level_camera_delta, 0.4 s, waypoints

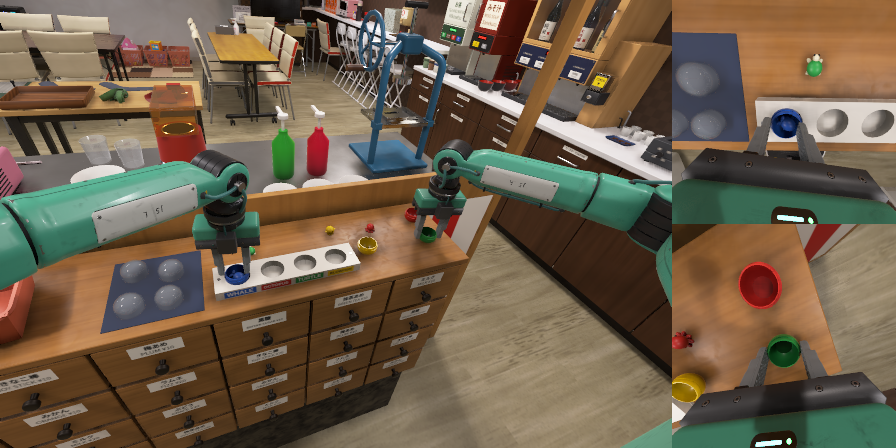R 282 499 633, 1 100 1, 99 -1 11, 47. L -164 479 452, 0 100 0, 98 0 20, 38. Camera 525, 5 61 79, 100 -9 0

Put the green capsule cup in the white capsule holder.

R500500500500500500497 L501495499500500501482
